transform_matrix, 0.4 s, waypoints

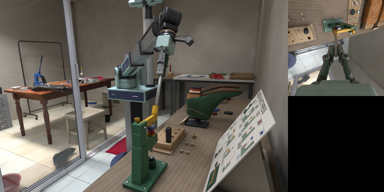R 681 571 352, 43 0 -90, 90 -2 43, 11. Base. Camera 1337 843 420, -86 -46 -22, -46 89 -3
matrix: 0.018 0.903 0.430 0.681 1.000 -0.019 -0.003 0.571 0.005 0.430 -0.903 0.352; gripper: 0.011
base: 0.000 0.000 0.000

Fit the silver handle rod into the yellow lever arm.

matrix: 0.018 0.902 0.430 0.683 1.000 -0.019 -0.003 0.571 0.005 0.430 -0.903 0.349; gripper: 0.000
base: -0.001 0.000 0.000
